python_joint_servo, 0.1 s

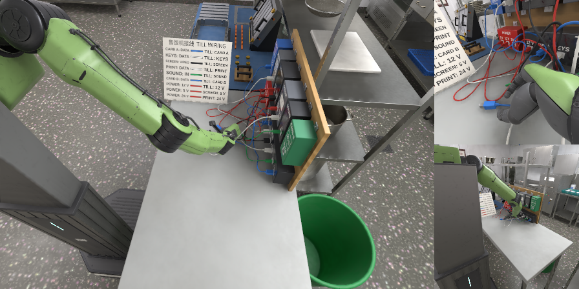R joints -29 50 57 22 114, 302 -566 856, 55 42 -73, 59 -81 -2, 16, tips 15 25 124, 16 68 125, 7 43 74, -10 41 66. Torso joints 860. Base. Camera -371 -570 1628, 61 3 -79, 8 -100 2
arm.servo_j([-0.511, 0.874, 0.989, 0.381, 1.993])
arm.gripper.move(0.016)
arm.move_thumb(0.015, 0.025, 0.124)
arm.move_index(0.016, 0.068, 0.125)
arm.move_middle(0.007, 0.043, 0.074)
arm.move_ring(-0.010, 0.041, 0.066)
torso.move(0.860)
base.move(0.000, 0.000, 0.000)

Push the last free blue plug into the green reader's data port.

arm.servo_j([-0.508, 0.872, 0.984, 0.382, 1.989])
arm.move_thumb(0.016, 0.026, 0.124)
arm.move_index(0.015, 0.068, 0.125)
arm.move_middle(0.007, 0.043, 0.073)
